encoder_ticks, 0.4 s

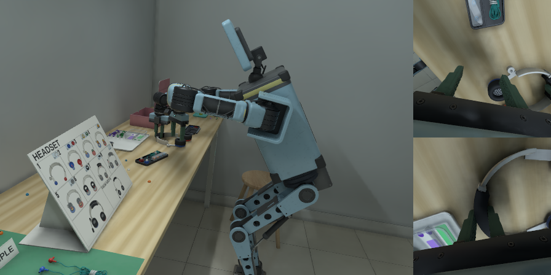R joints 112 19 -84 66 81 -88 -37, 629 -127 23, 0 1 -100, -99 10 0, 21. L joints 130 18 -100 99 -83 82 127, 483 33 88, 0 0 -100, 74 -67 0, 70. Torso joints 344. Base. Camera 125 1550 586, 13 -94 -30, -98 -17 10
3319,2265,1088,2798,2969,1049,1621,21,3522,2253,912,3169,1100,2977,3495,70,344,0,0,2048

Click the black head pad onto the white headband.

3317,2263,1088,2795,2969,1049,1619,34,3522,2253,912,3169,1100,2977,3495,70,344,0,0,2048
